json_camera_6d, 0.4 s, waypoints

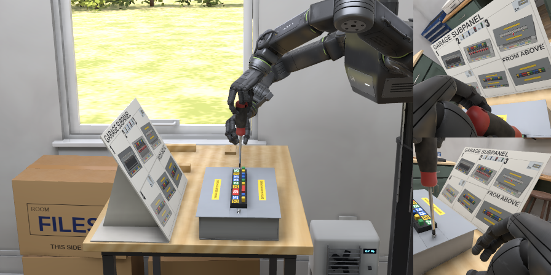R 106 10 1794, 12 93 -34, -90 -4 -44, 18, tips 13 24 104, 20 54 105, 5 55 105, -8 34 56, -18 33 50. L 98 -78 1623, 2 96 27, 85 -16 50, 26, tips 12 -20 104, 20 -59 106, 5 -59 105, -8 -36 47, -18 -35 43. Base. Camera 619, -1 -96 -27
{"right": {"position": [0.106, 0.010, 1.794], "rotation": [0.426, -0.358, -0.831, -0.896, -0.041, -0.442], "gripper": 0.018, "thumb": [0.013, 0.024, 0.104], "index": [0.020, 0.054, 0.105], "middle": [0.005, 0.055, 0.105], "ring": [-0.008, 0.034, 0.056], "little": [-0.018, 0.033, 0.050]}, "left": {"position": [0.098, -0.078, 1.623], "rotation": [-0.523, -0.225, 0.822, 0.852, -0.158, 0.498], "gripper": 0.026, "thumb": [0.012, -0.020, 0.104], "index": [0.020, -0.059, 0.106], "middle": [0.005, -0.059, 0.105], "ring": [-0.008, -0.036, 0.047], "little": [-0.018, -0.035, 0.043]}, "base": [0.000, 0.000, 0.000]}

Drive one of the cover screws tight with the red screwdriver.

{"right": {"position": [0.106, 0.010, 1.794], "rotation": [0.426, -0.358, -0.831, -0.896, -0.041, -0.442], "gripper": 0.018, "thumb": [0.013, 0.024, 0.104], "index": [0.020, 0.054, 0.105], "middle": [0.005, 0.055, 0.105], "ring": [-0.008, 0.034, 0.056], "little": [-0.018, 0.033, 0.050]}, "left": {"position": [0.090, -0.078, 1.623], "rotation": [0.260, -0.267, 0.928, 0.966, 0.067, -0.251], "gripper": 0.011, "thumb": [0.015, -0.041, 0.098], "index": [0.019, -0.049, 0.103], "middle": [0.005, -0.048, 0.101], "ring": [-0.009, -0.036, 0.047], "little": [-0.017, -0.034, 0.043]}, "base": [0.000, 0.000, 0.000]}
